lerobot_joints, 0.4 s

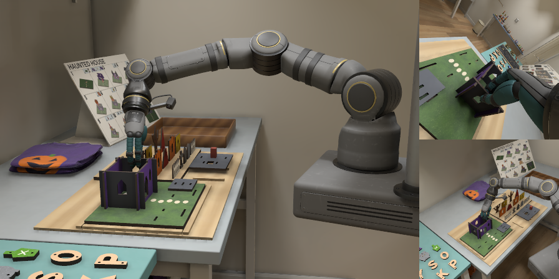R joints 14 68 57 57 -11 72 -91, 533 212 91, 0 6 -100, -36 93 6, 1, tips 13 33 105, 18 46 106, 4 46 106. Torso joints 520. Base. Camera -111 1166 415, 42 -88 -23, -90 -43 -1
{"j1.pos": 14.3, "j2.pos": 67.9, "j3.pos": 56.6, "j4.pos": 57.4, "j5.pos": -11.0, "j6.pos": 71.9, "j7.pos": -91.0, "grip.pos": 1, "thumb_x.pos": 13.0, "thumb_y.pos": 32.6, "thumb_z.pos": 105.3, "index_x.pos": 17.5, "index_y.pos": 46.5, "index_z.pos": 105.6, "middle_x.pos": 3.5, "middle_y.pos": 45.6, "middle_z.pos": 106.5, "t1.pos": 520.4, "forward.pos": 0.0, "left.pos": 0.0, "turn_left.pos": 0.0}

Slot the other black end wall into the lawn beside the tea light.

{"j1.pos": 14.2, "j2.pos": 68.0, "j3.pos": 56.6, "j4.pos": 57.4, "j5.pos": -11.1, "j6.pos": 71.9, "j7.pos": -91.0, "grip.pos": 11, "thumb_x.pos": 13.0, "thumb_y.pos": 27.3, "thumb_z.pos": 105.1, "index_x.pos": 17.5, "index_y.pos": 51.8, "index_z.pos": 105.4, "middle_x.pos": 3.5, "middle_y.pos": 51.4, "middle_z.pos": 106.1, "t1.pos": 520.3, "forward.pos": -0.3, "left.pos": 0.1, "turn_left.pos": 0.0}
